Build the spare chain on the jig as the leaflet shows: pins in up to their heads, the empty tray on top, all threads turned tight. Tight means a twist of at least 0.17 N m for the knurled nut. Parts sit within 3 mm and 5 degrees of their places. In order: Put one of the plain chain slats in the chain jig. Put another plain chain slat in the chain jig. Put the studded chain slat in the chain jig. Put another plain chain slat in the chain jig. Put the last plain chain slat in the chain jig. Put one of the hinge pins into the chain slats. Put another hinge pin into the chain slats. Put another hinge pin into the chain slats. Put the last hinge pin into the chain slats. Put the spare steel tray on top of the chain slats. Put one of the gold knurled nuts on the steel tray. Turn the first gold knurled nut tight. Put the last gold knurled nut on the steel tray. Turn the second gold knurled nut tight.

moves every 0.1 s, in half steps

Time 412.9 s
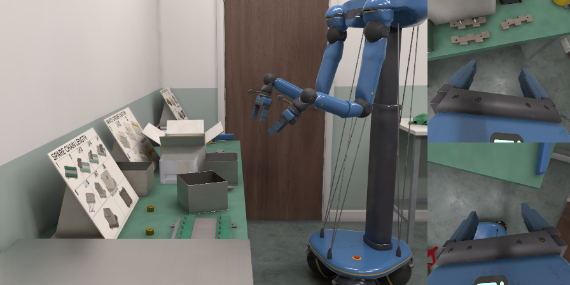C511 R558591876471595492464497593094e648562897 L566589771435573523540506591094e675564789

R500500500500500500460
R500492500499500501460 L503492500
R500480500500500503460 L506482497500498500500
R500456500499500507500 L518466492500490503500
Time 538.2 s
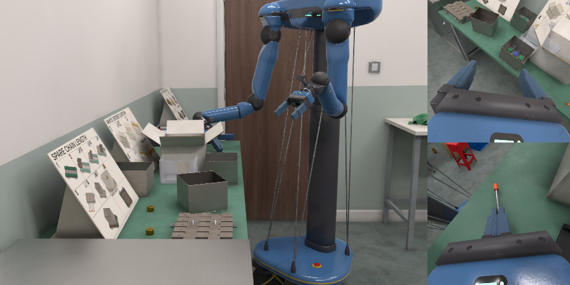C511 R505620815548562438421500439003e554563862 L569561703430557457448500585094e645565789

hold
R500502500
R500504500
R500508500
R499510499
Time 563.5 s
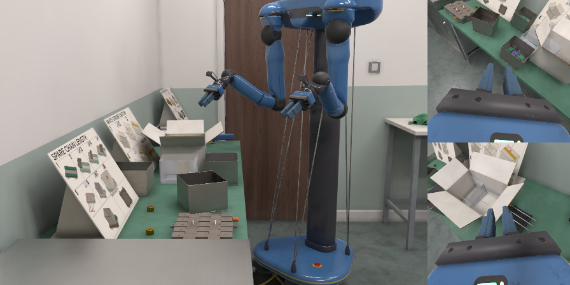C511 R482561816441557443431500572019e584565868 L570561703430557457447499585025e645565789

hold
R496510507501496499500
R490524510504490498500
R481546518508480497500
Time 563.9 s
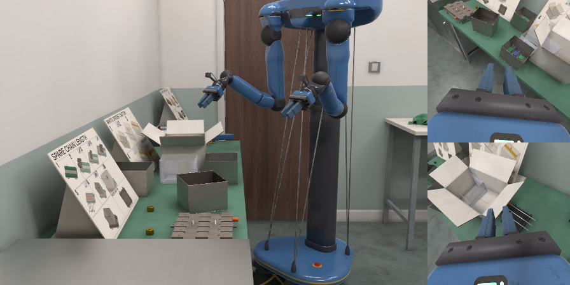C511 R481563817443558442428499570019e583565868 L570560703430557457447499585025e645565789

R473568526511470494500
R466584534511462494500
R462594538508456494500
R460596542505454494500
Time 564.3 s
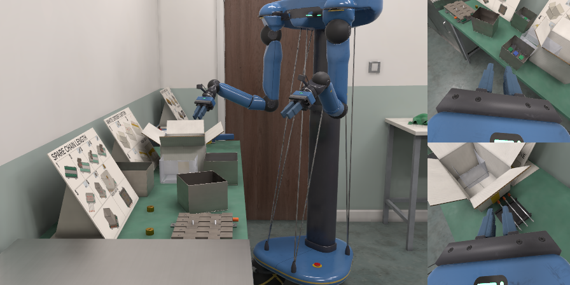C511 R475579823460564435414498550019e571565866 L570561703430557457447499585025e645565789

R462594541503454497500
R463592537501456499500
R468588528500460500500
R475574506497468500500
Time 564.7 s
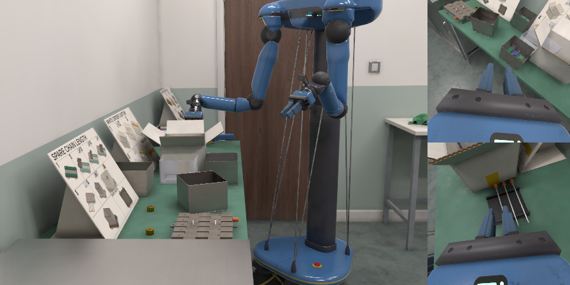C511 R465602832489565425401500514019e551562868 L569561703430557457448499585025e645565789

R484558485497478500500
R492542468500488500500
R497528459
R499518466
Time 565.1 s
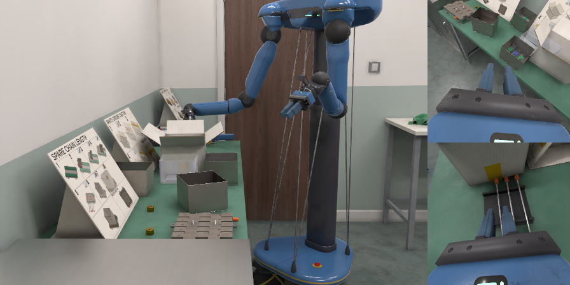C511 R462612826498564423400500503019e542559867 L569561703430557457447500585025e645565789

R499510480
R500502492
hold
hold
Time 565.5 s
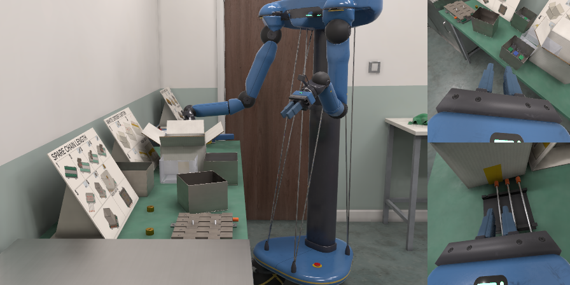C511 R462613823498564423400500503019e542559866 L570561703430557457447499585025e645565789

hold
R500502494
R501506487
R501512476
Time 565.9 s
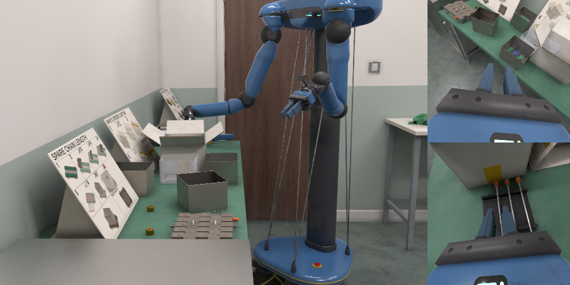C511 R462614822497564423400500503019e542559866 L570561703430557457447499585025e645565789

R500520470
R499522472
R499520477
R501516487
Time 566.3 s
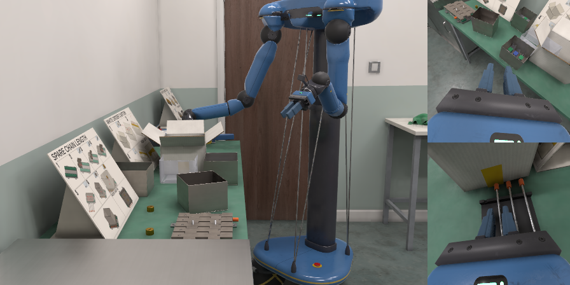C511 R462619816498564423400500503019e540559864 L569561703430557457447499585025e645565789

R501510496
R500504500
hold
hold
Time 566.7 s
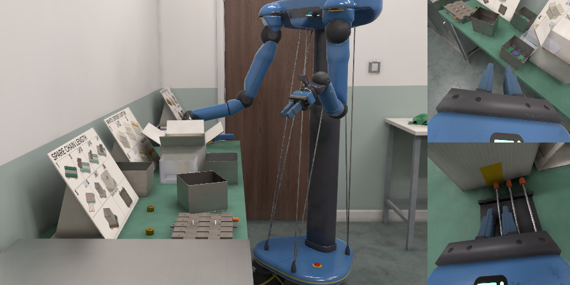C511 R462620815498564423400500503019e540559864 L570561703430557457447499585025e645565789

R500500500500502500481
hold
hold
hold
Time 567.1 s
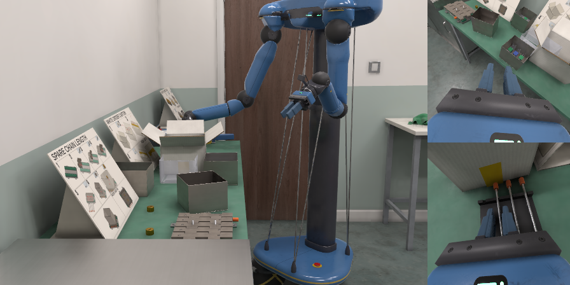C511 R462620815497564423400500504015e540559864 L570561703430557457447499585025e645565789

hold
hold
hold
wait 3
R502494504
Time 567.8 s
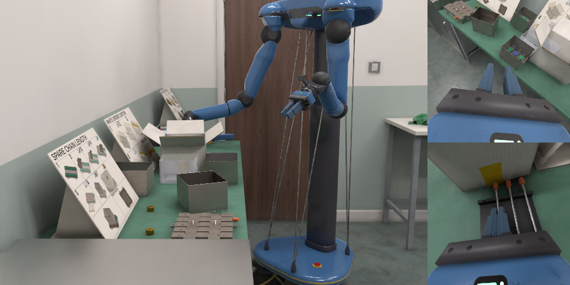C511 R462620815497564423400500504003e540559864 L569561703430557457447499585025e645565789

R500486508
R501478520
R501470534
R502468548
